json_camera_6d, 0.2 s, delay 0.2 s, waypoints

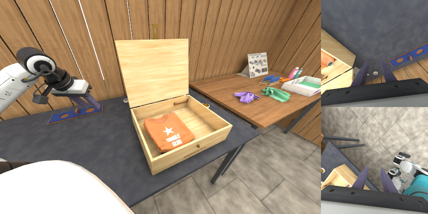R 336 197 169, -4 65 76, -46 66 -59, 46. L -335 -4 524, 2 47 88, -100 -2 3, 45. Base. Head 35 35. Camera 1299, 0 -82 -57
{"right": {"position": [0.336, 0.197, 0.169], "rotation": [0.889, 0.373, -0.266, -0.456, 0.664, -0.592], "gripper": 0.046}, "left": {"position": [-0.335, -0.004, 0.524], "rotation": [-0.029, 0.884, -0.466, -0.999, -0.017, 0.030], "gripper": 0.045}, "base": [0.000, 0.000, 0.000], "head": [0.612, 0.611]}

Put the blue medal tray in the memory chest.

{"right": {"position": [0.336, 0.197, 0.168], "rotation": [0.887, 0.378, -0.265, -0.459, 0.662, -0.593], "gripper": 0.045}, "left": {"position": [-0.425, -0.005, 0.561], "rotation": [0.137, 0.899, -0.417, -0.987, 0.087, -0.137], "gripper": 0.045}, "base": [0.000, 0.000, 0.000], "head": [0.612, 0.611]}
